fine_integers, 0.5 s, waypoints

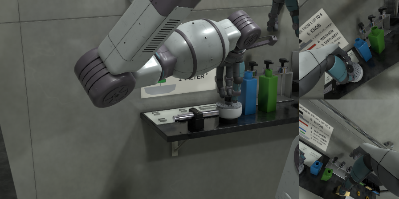R 528 -278 272, 0 0 -100, 100 0 0, 119, tips 21 -14 152, 30 130 154, 6 130 155. L 483 -45 92, 1 0 -100, -99 12 -1, 35, tips 25 -29 153, 34 -84 154, 9 -85 154. Camera -813 755 532, 89 -36 -29, -38 -92 -2
52783,-27771,27243,22211,22210,-5,11900,2126,-1357,15191,2996,12958,15361,573,13026,15451,48339,-4542,9220,-20789,23514,-99,3529,2543,-2914,15337,3392,-8438,15438,931,-8529,15416

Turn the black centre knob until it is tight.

52807,-27844,27184,22214,22216,-3,11900,2125,-1353,15192,2996,12954,15362,572,13023,15453,48499,-4506,9210,-20795,23507,-89,3300,2194,-3153,15289,3321,-8467,15436,930,-8520,15410
